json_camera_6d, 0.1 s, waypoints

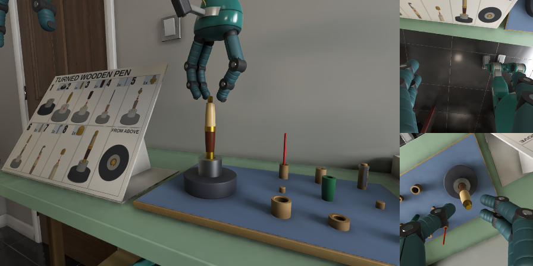R 21 -74 341, -7 97 23, -66 -21 72, 34, tips 0 -24 145, 12 27 147, -12 27 146. L -267 -151 277, 0 99 12, 93 4 -37, 126, tips 0 75 145, 12 -74 147, -12 -74 147. Head 22 7. Camera 940, 0 -99 -12
{"right": {"position": [0.021, -0.074, 0.341], "rotation": [-0.751, 0.097, -0.653, -0.656, -0.215, 0.724], "gripper": 0.034, "thumb": [0.000, -0.024, 0.145], "index": [0.012, 0.027, 0.147], "middle": [-0.012, 0.027, 0.146]}, "left": {"position": [-0.267, -0.151, 0.277], "rotation": [0.369, -0.110, 0.923, 0.929, 0.043, -0.366], "gripper": 0.126, "thumb": [0.000, 0.075, 0.145], "index": [0.012, -0.074, 0.147], "middle": [-0.012, -0.074, 0.147]}, "head": [0.378, 0.119]}

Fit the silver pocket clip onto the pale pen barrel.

{"right": {"position": [0.033, -0.091, 0.339], "rotation": [-0.752, 0.092, -0.653, -0.656, -0.212, 0.724], "gripper": 0.032, "thumb": [0.000, -0.025, 0.145], "index": [0.012, 0.025, 0.146], "middle": [-0.012, 0.024, 0.146]}, "left": {"position": [-0.266, -0.151, 0.277], "rotation": [0.369, -0.110, 0.923, 0.929, 0.044, -0.366], "gripper": 0.126, "thumb": [0.000, 0.075, 0.145], "index": [0.012, -0.074, 0.147], "middle": [-0.012, -0.074, 0.147]}, "head": [0.367, 0.121]}
